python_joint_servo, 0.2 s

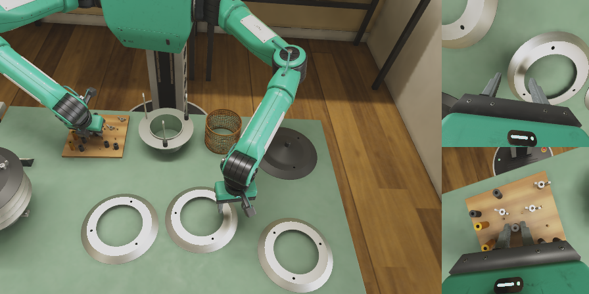R joints 97 30 -113 99 -66 80 -118, 503 -116 32, -38 0 -92, 0 100 1, 23. L joints 94 41 -106 64 -82 79 -143, 734 385 50, 0 1 -100, 26 -96 -1, 62. Torso joints 556. Camera 1215 336 945, -62 -1 -79, -11 99 8
right.servo_j([1.692, 0.516, -1.967, 1.721, -1.147, 1.388, -2.066])
right.gripper.move(0.023)
left.servo_j([1.635, 0.717, -1.856, 1.114, -1.426, 1.373, -2.499])
left.gripper.move(0.062)
torso.move(0.556)

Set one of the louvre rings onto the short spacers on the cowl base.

right.servo_j([1.694, 0.517, -1.968, 1.726, -1.151, 1.384, -2.062])
right.gripper.move(0.000)
